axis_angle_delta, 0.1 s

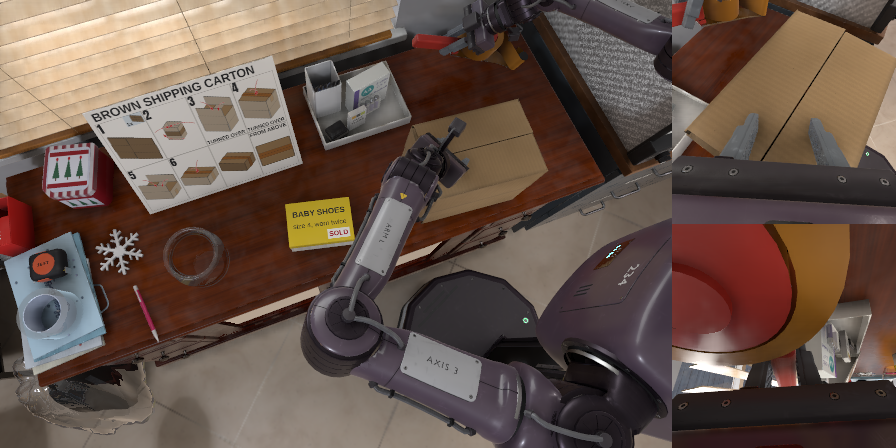R 678 -363 134, 51 46 -72, -75 65 -12, 22. L 453 -106 213, 0 -72 -69, -100 1 -1, 56. Base. Camera 344 360 1065, 19 -19 -96, -70 -71 0

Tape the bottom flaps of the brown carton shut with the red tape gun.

right position: 3.1 -1.0 2.5; rotation: 0.28 -0.86 -0.43 8.1; gripper: 0.0
left position: -0.1 0.0 -0.3; rotation: 0.79 0.54 0.29 0.6; gripper: 5.6
base: 0.0 0.0 0.0
